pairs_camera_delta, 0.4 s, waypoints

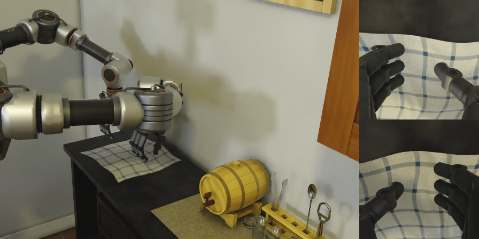R -107 113 1522, -4 92 39, -79 21 -57, 38, tips 0 -29 145, 23 27 147, 0 27 147, -23 27 147. L -242 45 1667, -4 92 40, 79 -22 57, 37, tips 0 29 145, 23 -26 147, 0 -26 147, -23 -26 147. Base. Camera 1685, 4 -92 -40

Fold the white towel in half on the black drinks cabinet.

R: position x=-1 y=+42 z=+16 rotation rx=+0.5 ry=-0.4 rz=-0.3 grip=-1 thumb thumb_x=+0 thumb_y=+0 thumb_z=+0 index index_x=+0 index_y=+0 index_z=+0 middle middle_x=+0 middle_y=+0 middle_z=+0 ring ring_x=+0 ring_y=+0 ring_z=+0 | L: position x=+4 y=+43 z=+16 rotation rx=+0.0 ry=-0.5 rz=-0.2 grip=+1 thumb thumb_x=+0 thumb_y=+0 thumb_z=+0 index index_x=+0 index_y=+0 index_z=+0 middle middle_x=+0 middle_y=+0 middle_z=+0 ring ring_x=+0 ring_y=+0 ring_z=+0 | base forward=+0 left=+0 turn_left=+0.0
